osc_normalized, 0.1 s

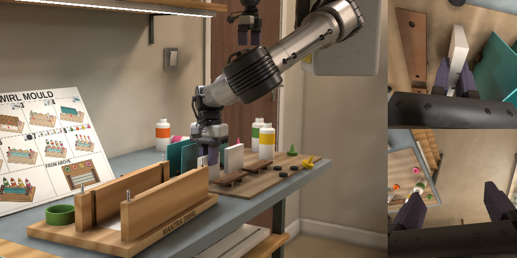R 250 -500 396, 0 0 -100, -49 -87 0, 94. L 374 201 69, 0 0 -100, 89 -46 0, 14. Base. Camera 305 1608 388, 8 -98 -16, -100 -8 0

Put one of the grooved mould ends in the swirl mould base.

[0.000, 0.000, 0.000, 0.000, 0.000, 0.000, -1.00, 0.000, 0.000, 0.037, 0.000, 0.000, 0.000, 0.83, 0.000, 0.000, 0.000]
